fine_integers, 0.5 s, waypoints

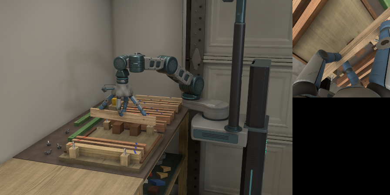R 475 353 155, 4 0 -100, 8 -100 0, 8, tips 0 -12 156, 119 0 142, 0 15 157, -119 0 143. Base. Camera -253 1741 679, 38 -88 -27, -92 -39 -1
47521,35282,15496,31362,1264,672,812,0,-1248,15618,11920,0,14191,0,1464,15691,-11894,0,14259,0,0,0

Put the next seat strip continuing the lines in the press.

46678,46590,13134,31404,1195,24,0,0,1129,14036,11317,0,14655,0,-2336,12591,-11191,0,14790,34,0,-1
